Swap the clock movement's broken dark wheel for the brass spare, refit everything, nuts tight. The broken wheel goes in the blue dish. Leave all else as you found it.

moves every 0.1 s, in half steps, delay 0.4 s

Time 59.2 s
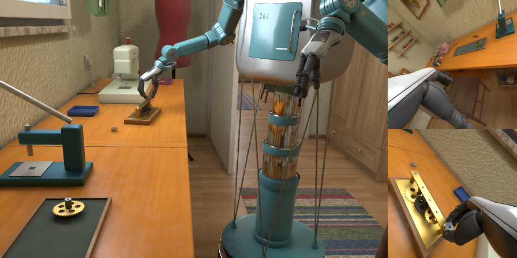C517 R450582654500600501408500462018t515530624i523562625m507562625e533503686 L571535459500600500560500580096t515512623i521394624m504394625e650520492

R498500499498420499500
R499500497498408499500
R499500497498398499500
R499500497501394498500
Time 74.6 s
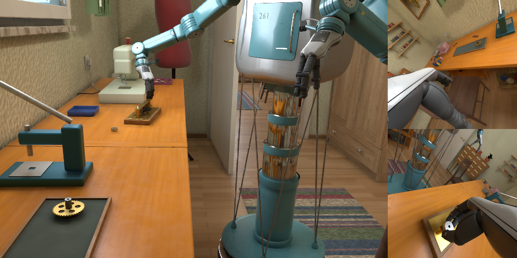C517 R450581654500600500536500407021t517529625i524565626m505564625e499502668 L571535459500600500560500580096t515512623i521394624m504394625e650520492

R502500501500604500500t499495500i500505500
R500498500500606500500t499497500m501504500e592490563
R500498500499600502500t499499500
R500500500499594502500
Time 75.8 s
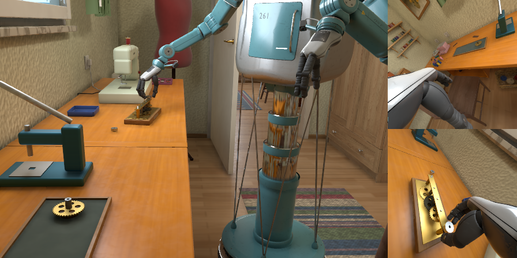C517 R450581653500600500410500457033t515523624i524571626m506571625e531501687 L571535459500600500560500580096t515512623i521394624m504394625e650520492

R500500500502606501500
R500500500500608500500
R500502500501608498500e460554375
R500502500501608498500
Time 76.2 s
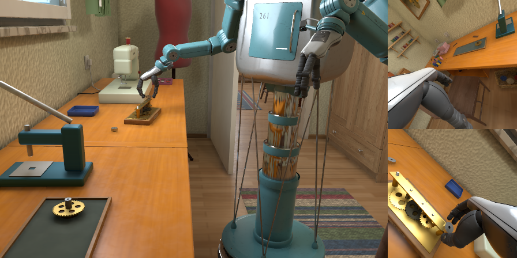C517 R450581654500600500402500518033t515523624i524571626m506571625e544523669 L571535459500600500560500580096t515512623i521394624m504394625e650520492

R501502498503608499500
R502500496503608499500
R501500498501608498500
R499500497501608498500
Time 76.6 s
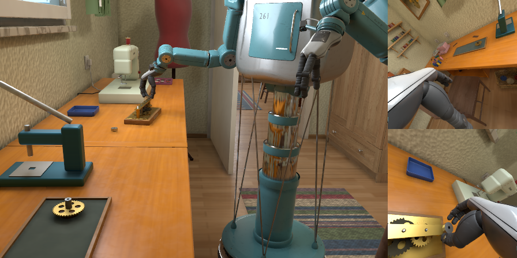C517 R450581654499600499442500582033t515523624i524571626m506571625e538535643 L571535459500600500560500580096t515512623i521394624m504394625e650520492

R498502499501608498500
R498500499501608498500
R500500500499608497500
R501500498498608499500
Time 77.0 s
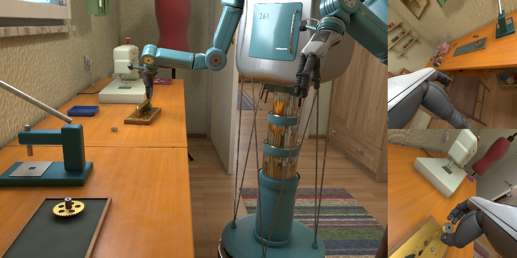C517 R450581654499600500516500599033t515523624i524571626m506571625e520534624 L571535459500600500560500580096t515512623i521394624m504394625e650520492

R501498498500580500500
R499498497500538500500
hold
R500500500500500500500
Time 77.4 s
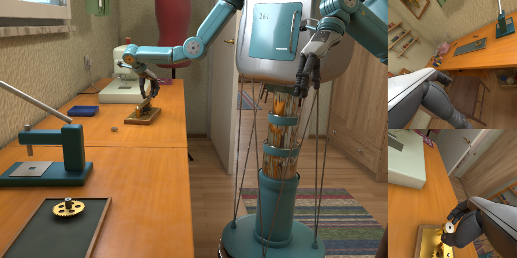C517 R450582654500600500580500559033t515523624i524571626m506571625e498522620 L571535459500600500560500580096t515512623i521394624m504394625e650520492

hold
hold
Rt500501500i500499500
Rt500505500i500494500m500495500
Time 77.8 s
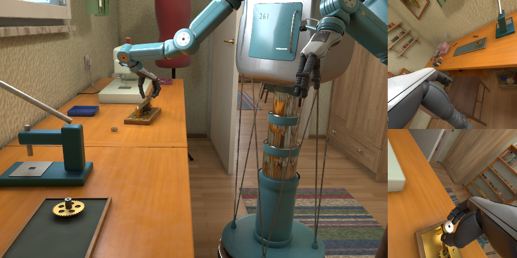C517 R450581654500600500589500545033t515523624i524571626m506571625e494518621 L571535459500600500560500580096t515512623i521394624m504394625e650520492

hold
Rt500505500i500494500m500495500
Rt500504500i500494500m500495500
Rt500504500i500494500m500495500
Rt500499500i500499500m500495500
Rt500504499i499497499m500499499
Rt500509497i499495498m500497498
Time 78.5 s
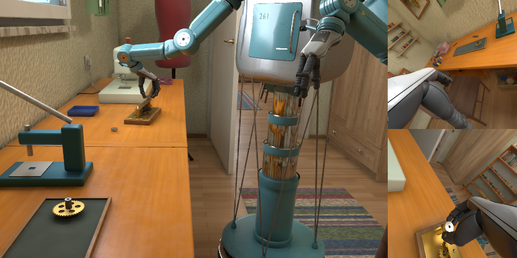C517 R450581654500600500589500545022t516528624i524565626m506566625e494518621 L571535459500600500560500580096t515512623i521394624m504394625e650520492

Rt501513497i499494498
Rt501509497i499495498
R500498500500474500500t501510498i499494499m500496499
R499498502500432500500i499494498m500495498
R500500500500404500500i499493498
R500500500500394500500
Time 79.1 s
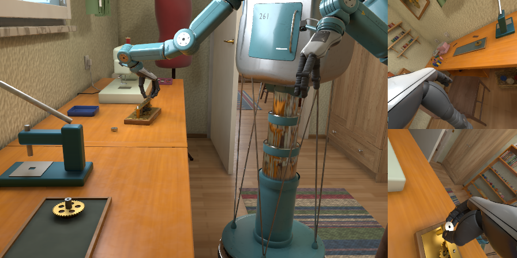C517 R450581654500600500589500545019t515530624i524563626m507564625e494518621 L571535459500600500560500580096t515512623i521394624m504394625e650520492

R500500500500392500500t501511497m499495498e603554529
R500500500502392501500t501513496i498493498m499494498
R499500502502394501500e599532564
R499498502500394500500e591518585
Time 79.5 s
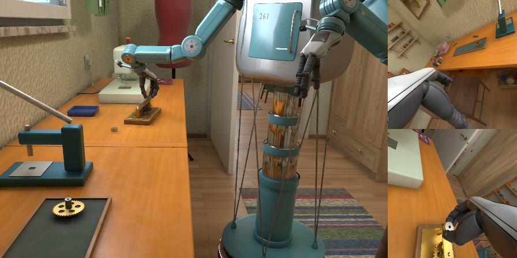C517 R450581654500600500557500582018t515530624i524562626m507563625e509529619 L571535458500600500560500580096t515512623i521394624m504394625e650520492

R499498502500394500500
R499500502500394500500
R499498502500394500500e561474615
R499498502498392499500
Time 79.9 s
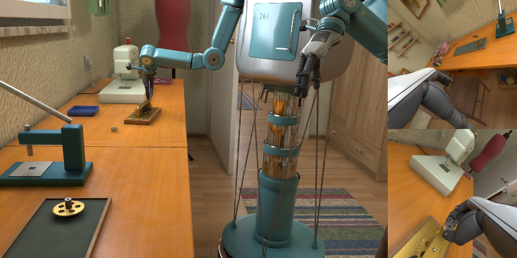C517 R450581654500600501493499600018t516530624i524562626m506563625e525535627 L571535459500600500560500580096t515512623i521394624m504394625e650520492

R499500502498392499500
R499498502498394499500
R499498502498400499500
R497498501498408499500
